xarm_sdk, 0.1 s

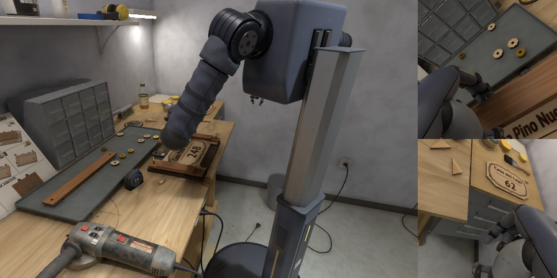R 452 -431 162, 0 0 -100, 98 20 0, 18, tips 15 24 125, 15 69 126, 6 44 74, -9 40 66, -21 39 60. L 442 150 158, 0 1 -100, -82 -57 0, 38, tips 15 -20 124, 24 -73 126, 7 -73 125, -10 -43 56, -22 -42 51. Base. Camera -380 701 586, 66 -60 -45, -66 -75 4
right.set_servo_cartesian([452.3, -431.0, 162.1, 180.0, 0.2, 101.7])
right.set_gripper_position(155)
right.move_thumb(15.2, 24.1, 124.5)
right.move_index(15.4, 69.5, 125.6)
right.move_middle(5.9, 43.8, 74.3)
right.move_ring(-9.5, 39.7, 65.6)
right.move_little(-21.3, 38.9, 59.9)
left.set_servo_cartesian([441.5, 149.9, 158.4, -179.8, 0.4, -55.4])
left.set_gripper_position(337)
left.move_thumb(15.4, -20.2, 124.3)
left.move_index(24.2, -73.2, 125.5)
left.move_middle(7.1, -73.3, 125.1)
left.move_ring(-10.0, -43.2, 55.8)
left.move_little(-21.8, -41.5, 50.6)
base.move(0.0, 0.0, 0.0)

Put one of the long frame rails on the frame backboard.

right.set_servo_cartesian([452.0, -430.5, 162.4, 180.0, 0.2, 101.7])
right.set_gripper_position(156)
right.move_thumb(15.0, 24.5, 124.6)
right.move_index(15.0, 68.9, 125.6)
right.move_middle(5.9, 43.9, 74.6)
right.move_little(-20.9, 39.0, 59.1)
left.set_servo_cartesian([438.4, 138.4, 120.6, -180.0, 0.5, -55.4])
left.set_gripper_position(206)
left.move_thumb(17.9, -48.5, 115.6)
left.move_index(22.5, -58.0, 121.7)
left.move_middle(6.2, -58.0, 120.2)
left.move_ring(-10.3, -42.6, 56.1)
left.move_little(-21.2, -41.1, 51.5)
